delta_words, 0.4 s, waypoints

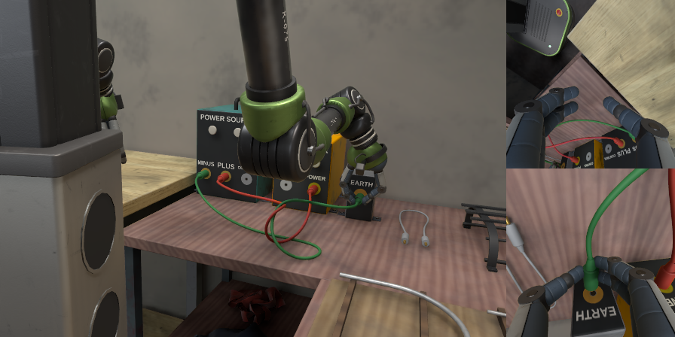R 272 290 946, -1 97 24, -94 -9 33, 12, tips 0 -16 143, 12 11 146, -12 15 145. L -303 195 894, 19 98 8, -34 -1 94, 33, tips 0 26 145, 12 -24 147, -12 -24 147. Base. Camera 1219, 1 23 97, 100 -4 0

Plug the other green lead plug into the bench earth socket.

R left 1 away 3 tipaway 0 close 12t500536477i500465478m500465479 L left 1 away 1 tipaway 0 open 1t500500499i500499500m500499500 B500500500
